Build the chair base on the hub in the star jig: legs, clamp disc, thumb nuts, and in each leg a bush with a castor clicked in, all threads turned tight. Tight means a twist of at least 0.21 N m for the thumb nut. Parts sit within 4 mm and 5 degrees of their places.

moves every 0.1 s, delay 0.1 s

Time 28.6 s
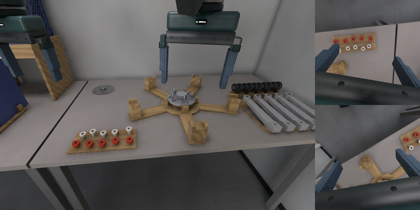C533 R521532325499600500403499523110e578490276 L428534338500600500403500523110e394494273 E513532

hold
R500498500 L500498500
R500492500e500492500 L500491500e500492500
R500483500e500483500 L500483500e500483500
R500475500e500477500 L500476500e501477500
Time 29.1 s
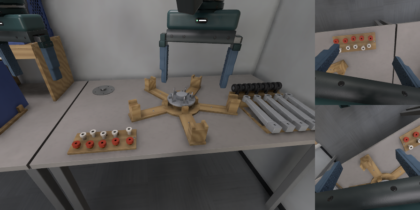C533 R521531325499600500403499523110e577491276 L428533338500600500403500523110e394495273 E513532

R500473500e499477499 L500474500e502476500
R500477500e499478500 L500476500e501478500
R500479500e500479500 L500478500e500479500
R500479500e500479500 L500479500e500479500
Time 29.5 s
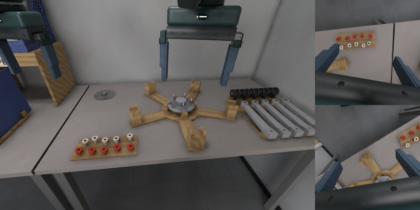C533 R522530325499600500403499523110e577491276 L428532338500600500403500523110e394495273 E513532

R500479500e500479500 L500479500e500479500
R500479500e500479500 L500479500e500479500
R500483500e501480501 L500483500e499480500
R500490500e502484501 L500491500e498486500
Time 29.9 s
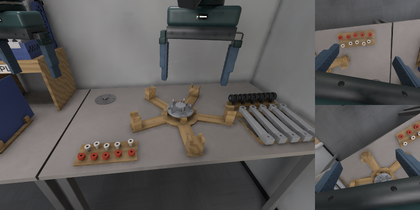C533 R522530325499600500403499523110e577491276 L428532338500600500403500523110e394495273 E513532

hold
hold
hold
hold
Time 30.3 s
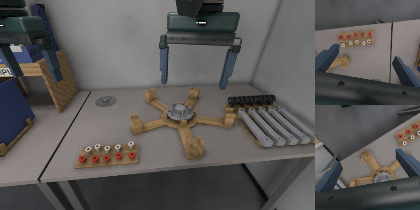C533 R522532325499600500403499523110e578490276 L428534338500600500403500523110e394494273 E513532

hold
L500499500 B503499502
B510498506
B521496511
B533495517
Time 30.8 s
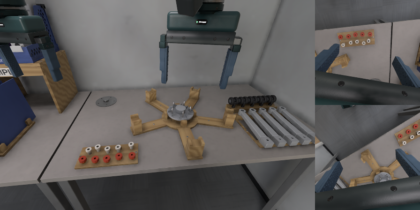C533 R522532325499600500403499523110e578490276 L428534338500600500403500523110e394494274 E513532

B543493522
B551491527
B558490531
B563490534
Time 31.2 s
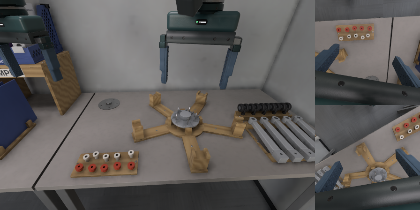C533 R522532325500600500403499523110e578490276 L428534338500600500403500523110e394494274 E513532

B567490536
B569489537
B570489537
B568489536
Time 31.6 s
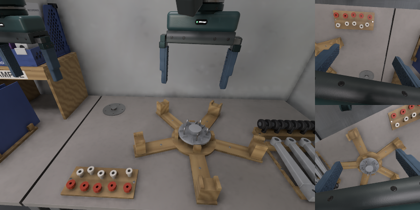C533 R522532325499600500403499523110e578490276 L428534338500600500403500523110e394494273 E513532

B564490535
B560491532
B553492528
B544493524
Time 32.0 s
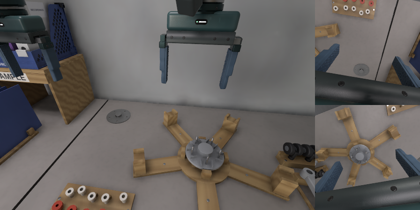C533 R522532325499600500403499523110e577490276 L428534338500600500403500523110e394494273 E513532

B535494519
B525495514
B514497508
hold
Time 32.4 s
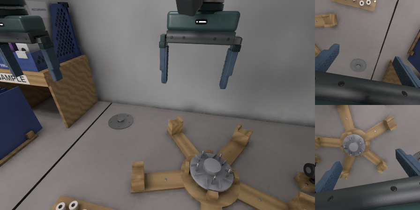C533 R522532325499600500403499523110e577490275 L428534338500600500403500523110e394494273 E513532

hold
hold
hold
hold
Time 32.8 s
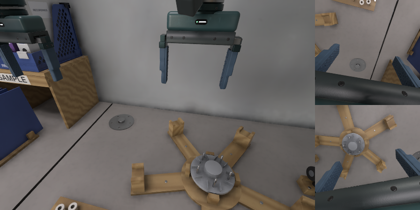C533 R522532325499600500403499523110e578490276 L428534338500600500403500523110e394494274 E513532

hold
hold
E493504
E471517
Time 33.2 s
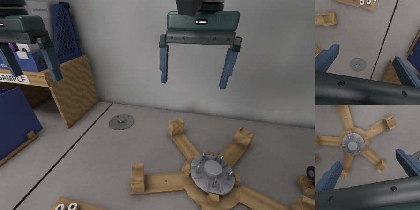C533 R521532325499600500403499523110e578490276 L428534338500600500403500523110e394494273 E513532

E440536
E412552
E402558
E415550
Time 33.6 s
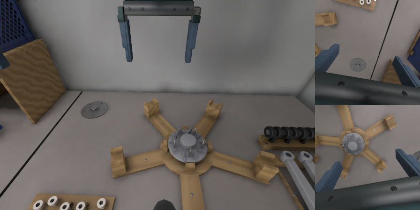C541 R498529328499600500400499499110e564487294 L405531318500600500400500499110e387492247 E499541

E445533
hold
hold
hold
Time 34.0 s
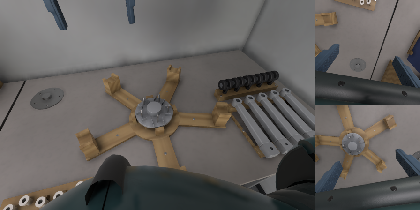C549 R475526325499600500403499475110e547484308 L387528293500600500403500475110e386489220 E485549

hold
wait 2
R517510500500512500460
R536520500500525500460
R550527501500535500460e551497498
